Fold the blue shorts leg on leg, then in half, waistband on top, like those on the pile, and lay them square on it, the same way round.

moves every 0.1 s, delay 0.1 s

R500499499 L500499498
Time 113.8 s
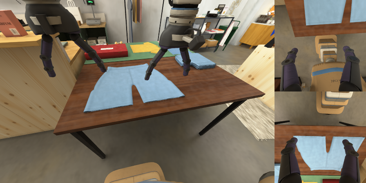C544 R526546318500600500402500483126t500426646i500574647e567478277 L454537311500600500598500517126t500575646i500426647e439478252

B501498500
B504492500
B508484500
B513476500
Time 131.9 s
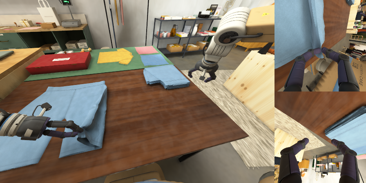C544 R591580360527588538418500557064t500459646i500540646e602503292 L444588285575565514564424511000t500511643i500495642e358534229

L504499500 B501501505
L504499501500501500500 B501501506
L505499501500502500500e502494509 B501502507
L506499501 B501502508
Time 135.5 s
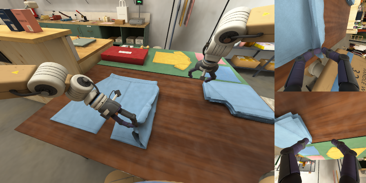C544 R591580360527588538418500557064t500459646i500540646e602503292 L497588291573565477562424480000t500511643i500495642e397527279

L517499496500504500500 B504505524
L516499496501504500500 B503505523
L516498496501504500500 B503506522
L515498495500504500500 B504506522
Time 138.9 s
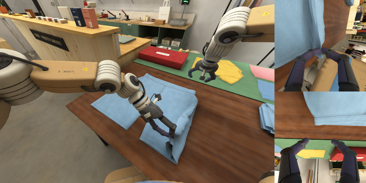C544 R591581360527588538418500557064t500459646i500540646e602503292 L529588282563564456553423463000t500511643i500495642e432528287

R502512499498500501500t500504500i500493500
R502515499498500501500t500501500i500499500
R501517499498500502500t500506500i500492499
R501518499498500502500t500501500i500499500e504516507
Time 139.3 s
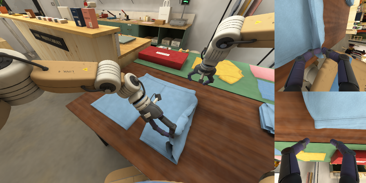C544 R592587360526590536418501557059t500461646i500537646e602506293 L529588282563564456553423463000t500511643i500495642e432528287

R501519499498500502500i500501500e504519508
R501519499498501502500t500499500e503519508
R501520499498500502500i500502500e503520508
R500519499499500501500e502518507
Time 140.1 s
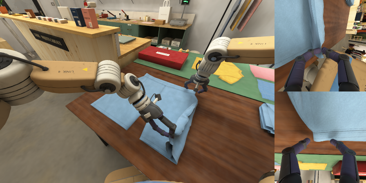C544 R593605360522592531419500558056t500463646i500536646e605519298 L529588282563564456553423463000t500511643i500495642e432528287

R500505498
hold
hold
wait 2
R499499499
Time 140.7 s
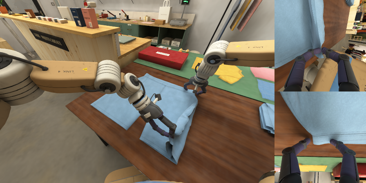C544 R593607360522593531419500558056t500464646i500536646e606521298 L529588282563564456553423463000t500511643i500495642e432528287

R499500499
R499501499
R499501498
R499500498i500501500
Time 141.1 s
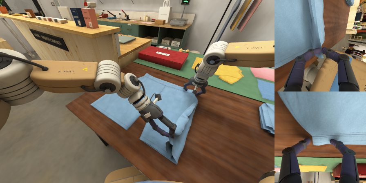C544 R593608360522593531419500558055t500464646i500535646e606522299 L529588282563564456553423463000t500511643i500495642e432528287

R500500498
hold
R499500499i500501501
R499500499
hold
R500501498
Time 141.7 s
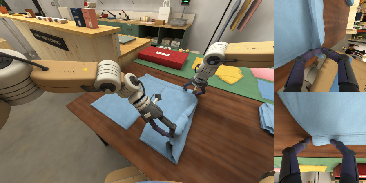C544 R593608360521593531419499558055t500464646i500535646e606522299 L529588282563564456553423463000t500511643i500495642e432528287

R499501499t500502500i500497500
R498500499t500508499i500489499
R498500500t500504500i500494500
R498500499t500514497i500480495
R498500499t500503500i500494500
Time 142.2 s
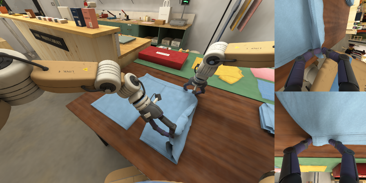C544 R592608361521593531419499558046t500469645i500531646e606522299 L529588282563564456553423463000t500511643i500495642e432528287

R498500500t500513497i500481495
R498499500t500519494i500474491
R498500500t500514497i500482495
R497499500i500493499
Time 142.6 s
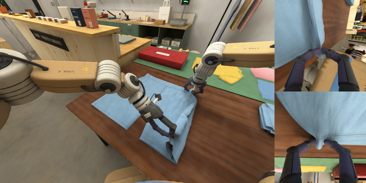C544 R592608361522593531419500558013t500483642i500513642e605522299 L529588282563564456553423463000t500511643i500495642e432528287

R497499500t500500502i500501503
R497499500t500499502i500502503
R497499500t500495503i500507504
R498500500t500492503i500512504
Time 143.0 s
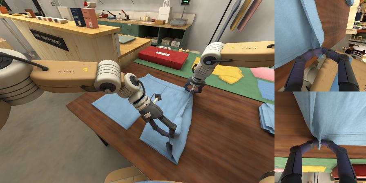C544 R591609362522593531419500558003t500488643i500507642e604522300 L529588282563564456553423463000t500511643i500495642e432528287

R498500501t500492502i500513504
R498501501t500494503i500510504
R498501500i500508504
R498501500t500501500i500499501
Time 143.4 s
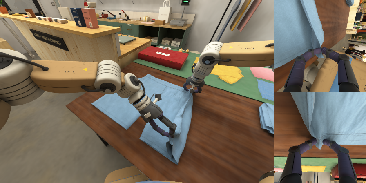C544 R590608363522593531419500558016t500482645i500514644e603522301 L529588282563564456553423463000t500511643i500495642e432528288

R497501501t500512495i500484494
R497500501t500522490i500471485
R498499500t500525487i500467480
R498498500t500521489i500473483
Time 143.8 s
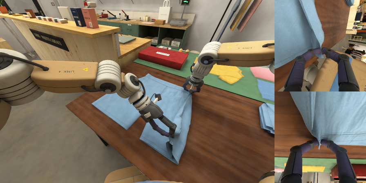C544 R589609363522593531419500558001t500489643i500506642e602522301 L529588282563564456553423463000t500511643i500495642e432528287

R497499500t500522488i500471481
R497500500t500522488
R497500500t500523487i500469480
R497499501t500525486i500467478
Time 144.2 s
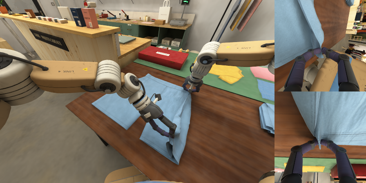C544 R588609363522593531419500558000t500490643i500506642e601522302 L529588282563564456553423463000t500511643i500495642e432528287

R497500501
R497500500i500467477
hold
hold
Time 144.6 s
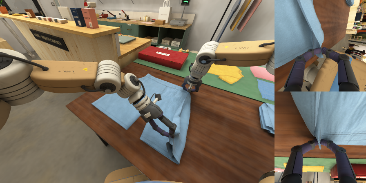C544 R587609364522593531419500558000t500490643i500506642e600522302 L529588282563564456553423463000t500511643i500495642e432528287

hold
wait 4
R499498499 L499495499
R499495499 L498492499
R498493499 L498490500500500499500
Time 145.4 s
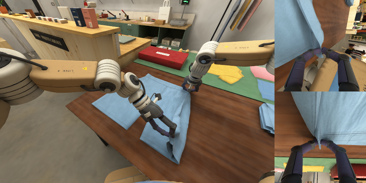C544 R587608364522593531419500558000t500490643i500506642e600522302 L529587282563564456553423463000t500511643i500495642e432528287

R498491499501500499500t500521489i500472483 L498488500
R498489499t500515493i500479489 L497487500499501499500
R498489499t500510496i500487494 L497486500
R498489500501500499500 L497486500
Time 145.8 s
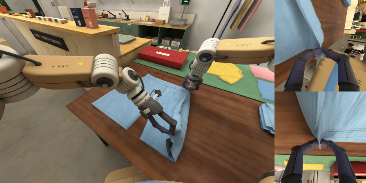C544 R587605364522592532419500558000t500489644i500506643e600521302 L528582282564563455551422463000t500511643i500495642e431526287

R497488501i500486494 L496485501499500499500
R497487500 L496484501
R496487501501500499500t500511495 L496483501499500499500
R496488501 L496483501
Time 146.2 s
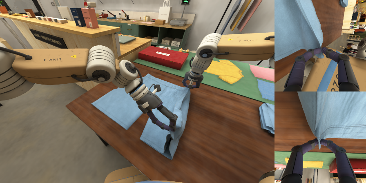C544 R586600365523592532419500558000t500489644i500506643e599519302 L527576283564562455551422464000t500511643i500495642e429523286

R496488501501500499500t500512495i500485493 L495483501499501499500
R495488501502500499500 L495483502499501498500
R495488502 L495484501499500498500
R495489502501500499500 L494484501
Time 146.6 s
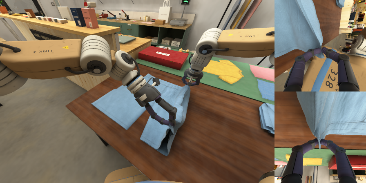C544 R584596366524591534419500558000t500489645i500506644e597517302 L525569285565560454549420465000t500511643i500495642e428520285

R494490502501500499500 L494485501499500499500
R494490502501500499500 L495485502
R494490502501500499500 L495487501500500499500
R494491502 L495488501500500499500
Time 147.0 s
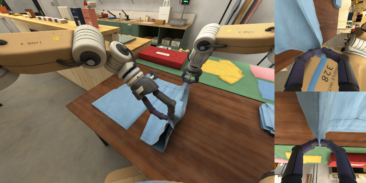C544 R582592368526590535419500558000t500489645i500506644e595515302 L523563286566559453548419466000t500511643i500496642e426518285

R495492501501500500500 L495489501499500499500
R496493501 L496490501499500499500
R496494501501500499500 L497491500
L497495499
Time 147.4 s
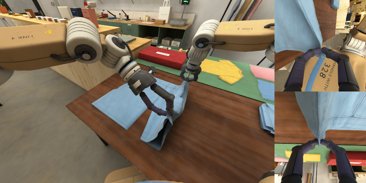C544 R580590369526590536419500558000t500489645i500506644e593514302 L522559287567558453547418467000t500511643i500496642e424517284

hold
Lt500474485
hold
hold
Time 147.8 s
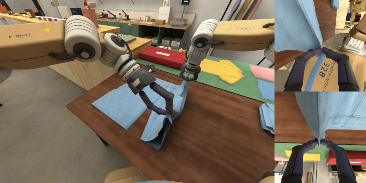C544 R580589369526589537418500558000t500489645i500506644e592513303 L521558287567558453547418467000t500511643i500495642e424516284

hold
hold
L498499498
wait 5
B501501500
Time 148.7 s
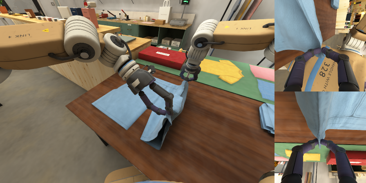C544 R580589369526589537418500558000t500489645i500506644e592513303 L521559287567558453547418467000t500511644i500495642e423516284

B505505500
L498498499 B512512500
L497498500500500499500 B520520500
B527527500
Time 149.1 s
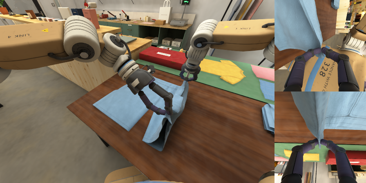C544 R579589370526589537418500558000t500489645i500506644e592514303 L520558287566558453547418467000t500511644i500495642e423516284

B533532499
L499499498 B537536499
B539538500
B539539500
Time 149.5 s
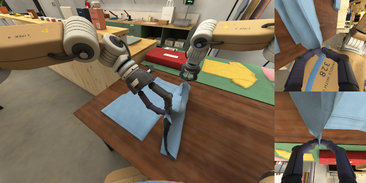C544 R580589369526589537418500558000t500489645i500506644e594514301 L520558287567557453547418467000t500511644i500495642e425516282

B537536500
B534533500
B528528500
B523523499
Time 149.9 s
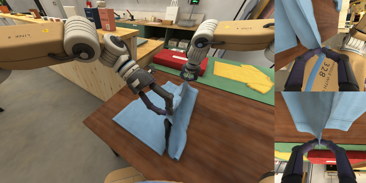C544 R580589369527589537419500558000t500489645i500506644e595513301 L521558286567557453547418467000t500511644i500495642e425516282

B515515500
B507507500
hold
hold
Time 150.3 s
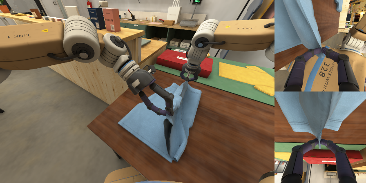C545 R580589369527589537419501558000t500489645i500506644e593513302 L521558286567557453546418467000t500511644i500495642e424516283

hold
hold
hold
hold
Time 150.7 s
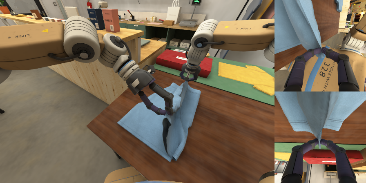C544 R580589369526589537418500558000t500489645i500506644e592513303 L521558287567557453547418467000t500511644i500495642e423516284

hold
hold
hold
hold
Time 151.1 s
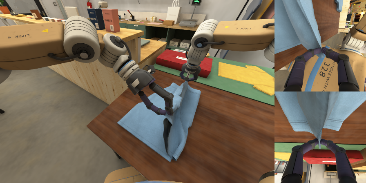C544 R580589369526589537418500558000t500489645i500506644e592513303 L521558287567557453547418467000t500511644i500495642e423516284

hold
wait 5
R498499499 L495501501
R497500500500500499500 L491502503
R497500500499500498500 L489503505
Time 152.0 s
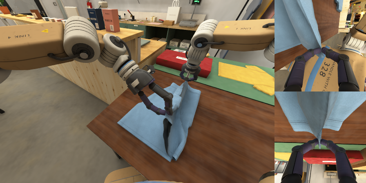C544 R580590369526589537418500558000t500489645i500506644e592514303 L520559287567557453547418467000t500511644i500495642e422516284

R497500500499500498500 L489505505501500501500
R496501500500500498500 L488506506
R497502500500500498500 L486506506
R496502501499500498500 L485507507
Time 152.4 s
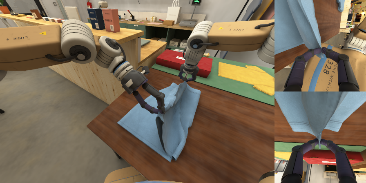C544 R579591370529589536419503558000t500489645i500506644e589514304 L516561290566558453547419466000t500511644i500495642e420517284

R496502501499500498500 L485508507501500501500
R496502500499500497500 L485509507
R496502500 L485510507501500501500
R496503501499500498500 L485511507
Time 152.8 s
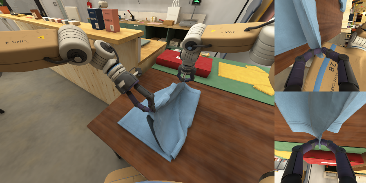C544 R577592371532588534419507558000t500489645i500506644e585515306 L509565294566559454548419466000t500511644i500495642e417518283

R496503501499500497500 L485512507501500501500
R496503500499500497500 L484513507
R496503500499499497500 L485514507501501502500
R497504500499500497500 L486515506
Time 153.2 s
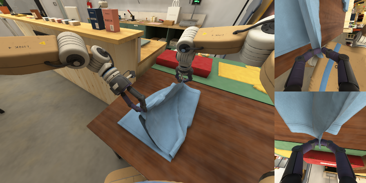C544 R576594372535588533419511558000t500489645i500506644e580517307 L503571298565560454549420465000t500511644i500495642e415519283

R497504500499500498500 L486517506501501502500
R496504500498500498500 L486518506
R496504500498500497500 L487518505501501501500
R497504500499500497500 L487518505502501501500
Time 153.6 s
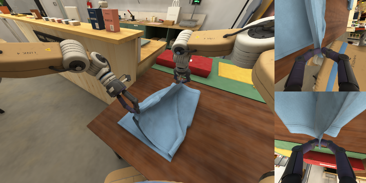C544 R575597373538587531419515557000t500489645i500506644e575519309 L497579301563562454550422464000t500510644i500495642e415521284

R497503500499500498500 L489517504502501502500
R498504499499500498500 L490517504501501502500
R498504499499500498500 L490517503501502502500
R498503499499500498500 L491516503
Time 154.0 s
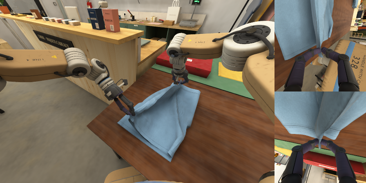C544 R574599373541587529420519557000t500489645i500506644e571522310 L493587304561564454551423461000t500510644i500495642e416523285

R498503499499500498500 L492515502502501501500
R498503499499500498500 L492515502502501502500
R498503499499500498500 L493514502501501502500
R499503498 L494512501501501501500
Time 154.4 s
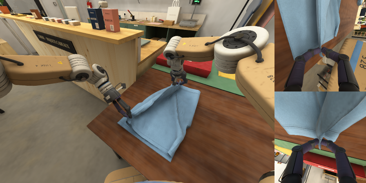C544 R573601374544586527421523556000t500489645i500506644e567524310 L489595306559566454552425459000t500510644i500495642e417525286

R499502498499500499500 L495511500501501501500
R499501498499500499500 L496510500501501501500
R500501498 L496509500501501501500
R500500498500500499500
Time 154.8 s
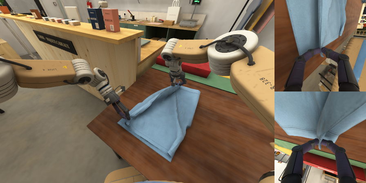C544 R573603374545586525421525556000t500489645i500506644e564526311 L487600307557568454553426457000t500510644i500495642e419528286

L499500499
hold
L499499498
hold
hold
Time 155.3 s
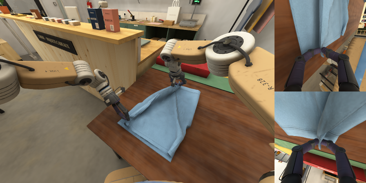C544 R573603374546585525421526556000t500489645i500506644e563527311 L486602307556568454553427457000t500510644i500495642e419528286

R501499497
hold
hold
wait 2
R499499497 L497499499499500499500
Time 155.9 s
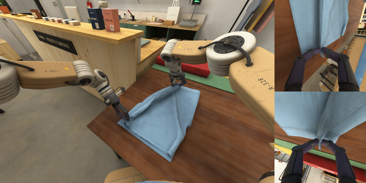C544 R573603374546585525421526556000t500489645i500506644e564527311 L486602307557568454553427457000t500510644i500495642e419528286

R497500497 L494500499498499498500
R496500497 L493500499498499497500
R496500498i500486494 L494500498498500497500i500532478
R498499498t500510496i500488495 L495499499t500475486i500531479
